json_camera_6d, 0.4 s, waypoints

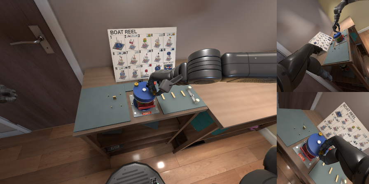R 74 0 441, -7 62 78, -56 -67 49, 10, tips 14 35 123, 24 61 125, 7 59 125, -10 43 56, -22 42 51. L -416 59 291, 36 34 87, -70 71 1, 96, tips 15 12 123, 21 -106 124, 4 -106 125, -13 -107 122, -28 -104 102. Base. Head -13 40. Camera 461, 4 -65 -76
{"right": {"position": [0.074, 0.000, 0.441], "rotation": [-0.823, 0.408, -0.396, -0.565, -0.667, 0.486], "gripper": 0.010, "thumb": [0.014, 0.035, 0.123], "index": [0.024, 0.061, 0.125], "middle": [0.007, 0.059, 0.125], "ring": [-0.010, 0.043, 0.056], "little": [-0.022, 0.042, 0.051]}, "left": {"position": [-0.416, 0.059, 0.291], "rotation": [0.614, 0.613, -0.498, -0.702, 0.713, 0.012], "gripper": 0.096, "thumb": [0.015, 0.012, 0.123], "index": [0.021, -0.106, 0.124], "middle": [0.004, -0.106, 0.125], "ring": [-0.013, -0.107, 0.122], "little": [-0.028, -0.104, 0.102]}, "base": [0.000, 0.000, 0.000], "head": [-0.227, 0.697]}

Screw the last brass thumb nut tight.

{"right": {"position": [0.072, 0.000, 0.440], "rotation": [-0.966, -0.236, 0.107, 0.251, -0.750, 0.612], "gripper": 0.000, "thumb": [0.018, 0.053, 0.116], "index": [0.022, 0.052, 0.122], "middle": [0.006, 0.049, 0.120], "ring": [-0.010, 0.043, 0.056], "little": [-0.021, 0.042, 0.051]}, "left": {"position": [-0.416, 0.059, 0.291], "rotation": [0.614, 0.613, -0.498, -0.701, 0.713, 0.013], "gripper": 0.096, "thumb": [0.015, 0.012, 0.123], "index": [0.021, -0.106, 0.124], "middle": [0.004, -0.106, 0.125], "ring": [-0.013, -0.107, 0.122], "little": [-0.028, -0.104, 0.102]}, "base": [0.000, 0.000, 0.000], "head": [-0.230, 0.697]}
